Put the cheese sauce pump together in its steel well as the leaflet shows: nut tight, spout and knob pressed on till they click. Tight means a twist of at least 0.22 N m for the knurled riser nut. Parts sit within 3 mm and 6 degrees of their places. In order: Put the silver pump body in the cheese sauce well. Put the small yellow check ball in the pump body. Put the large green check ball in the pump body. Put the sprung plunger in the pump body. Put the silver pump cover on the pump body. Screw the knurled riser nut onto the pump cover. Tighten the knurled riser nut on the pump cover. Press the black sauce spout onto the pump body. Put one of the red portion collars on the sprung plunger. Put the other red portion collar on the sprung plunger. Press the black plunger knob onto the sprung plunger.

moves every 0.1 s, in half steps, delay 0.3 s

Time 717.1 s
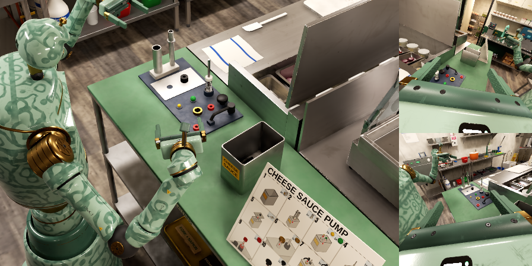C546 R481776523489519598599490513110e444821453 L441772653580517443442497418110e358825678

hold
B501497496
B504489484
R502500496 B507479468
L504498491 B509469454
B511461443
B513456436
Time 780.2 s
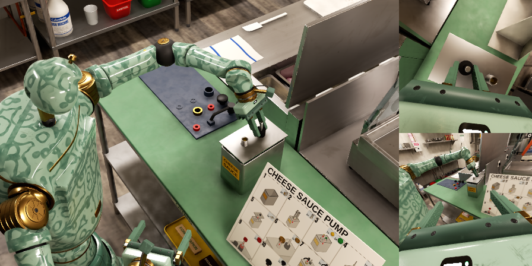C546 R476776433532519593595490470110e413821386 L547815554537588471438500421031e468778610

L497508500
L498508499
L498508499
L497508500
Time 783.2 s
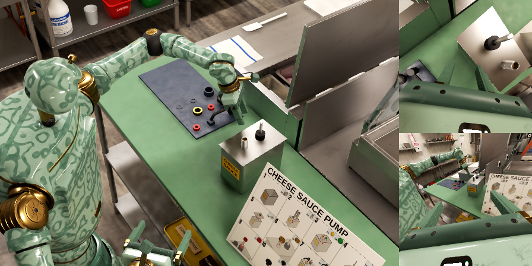C546 R476776433532519593595490470110e413821386 L534816572536593488475497403049e458776622

L458528559502464511500
L457530560503466510500
L456532562501466508500
L458528556499466509500
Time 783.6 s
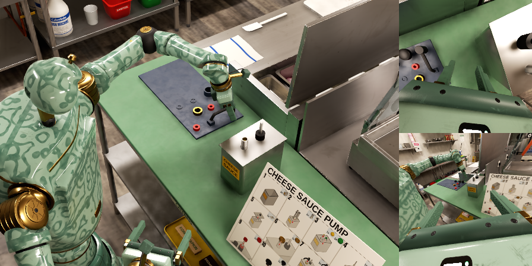C546 R476776433532519593595490470110e413821386 L525823585530596500506498400049e452778627

L462524549497466510500
L467522543496464509500
L471520538494464508500
L471518538494466508500
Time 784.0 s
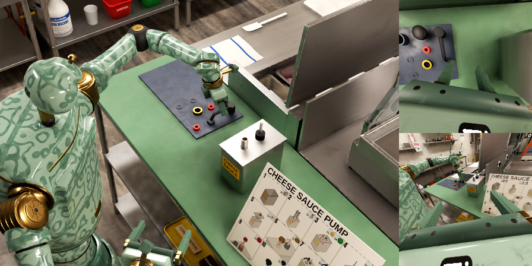C546 R476776433532519593595490470110e413821386 L515829597522597506532499405049e444780633

L469520540494466508500
L468520538494466508500
L468520538494466508500
L468522541494464508500
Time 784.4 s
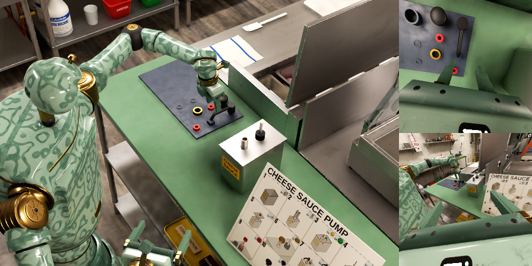C546 R476776433532519593595490470110e413821386 L509834606514599507556498417049e439781636

L467522543495464507500
L465522542495466507500
L467520540493468507500
L473518535494472505500
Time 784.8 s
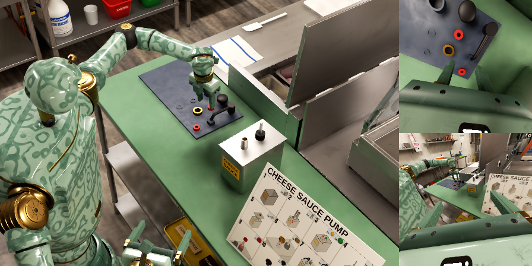C546 R476776433532519593595490470110e413821386 L503838614507600505574498433049e432782639

L477514528497478505500
L484508518498486503500
L492504511499492502500
hold
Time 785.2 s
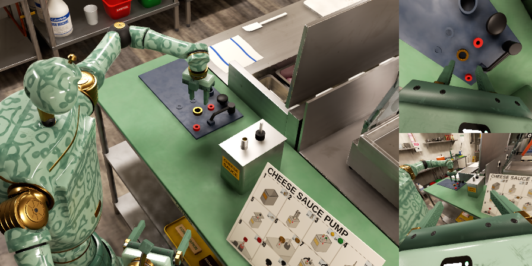C546 R476776433532519593595490470110e413821386 L495844623502600501589499455049e426783641

hold
hold
hold
hold
hold
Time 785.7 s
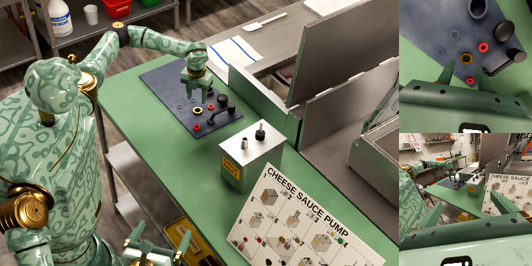C546 R476776433532519593595490470110e413821386 L494845625500600500592500460049e424783642

hold
L500500500
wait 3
L501518498
L502538497
L500550497
L500554500
L500548500
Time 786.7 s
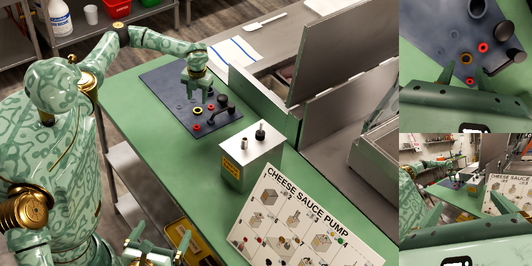C546 R476776433532519593595490470110e413821386 L494846625500600500592500460049e425783642

L498534499
L498516499
hold
hold
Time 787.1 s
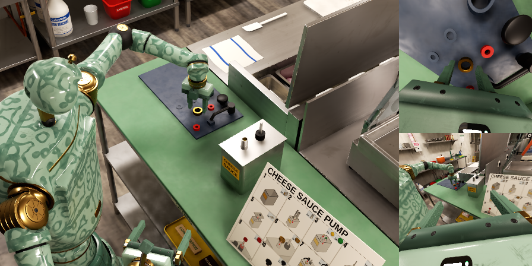C546 R476776433532519593595490470110e413821386 L494858625500600500592500460049e427785641

hold
L500500500500500500460
L500500500500500500460
L499498502500500500463
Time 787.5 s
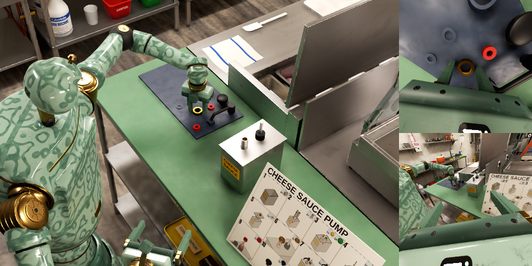C546 R476776433532519593595490470110e413821386 L494860625500600500592500460049e427785641

hold
hold
hold
L501478498500498500500
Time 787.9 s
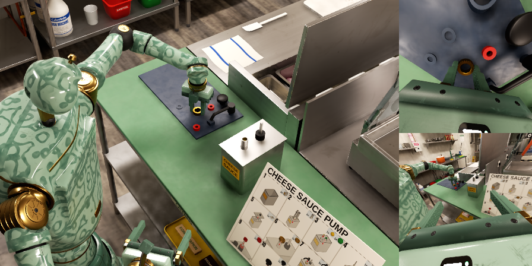C546 R476776433532519593595490470110e413821386 L494860625500600500592500460035e427785641

L503456492500494500500
L510440475500490500500
L520430455500484500500
L530430440500480500500
L534434431500478500500e550486482
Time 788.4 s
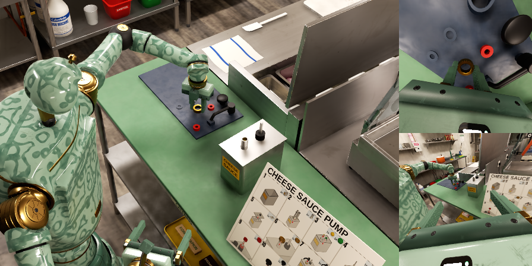C546 R476776433532519593595490470110e413821386 L495855624500600500592500462035e426784641

L535436427500478500500
L536438425500478500500
L534442424499478502500
L536442422500480500500
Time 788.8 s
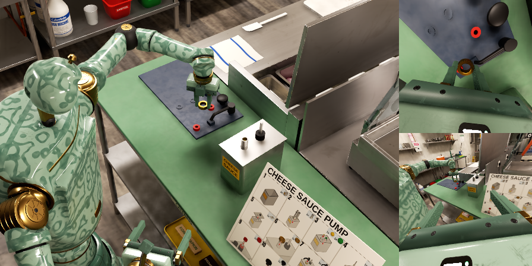C546 R476776433532519593595490470110e413821386 L501840612500600500597500475035e434783638

L536444425500480500500
L536446422500478500500
L537450421500478500500
L538452419501480498500
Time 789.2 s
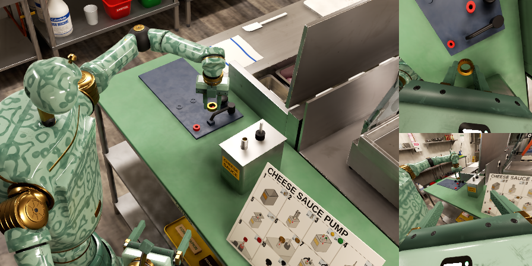C546 R476776433532519593595490470110e412821386 L509827595500600500600500492035e447779631

L539454417501480498500
L540458416498480499500
L540462413498480499500
L540466413501480498500
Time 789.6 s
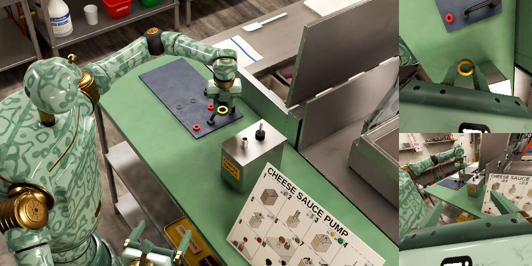C546 R476776433532519593595490470110e412821386 L517816578499600500600501508035e460774619

L541468414501480498500
L540472413500478497500
L539484417500478497500
L536496425500478497500
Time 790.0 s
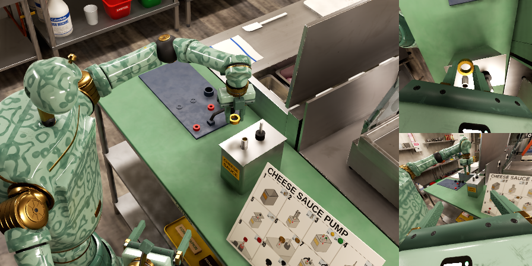C546 R476776433532519593595490470110e412821386 L526807558499600500597501524035e472769601

L523514450498482499500
L512524476498490499500
L503518495500496500500
hold
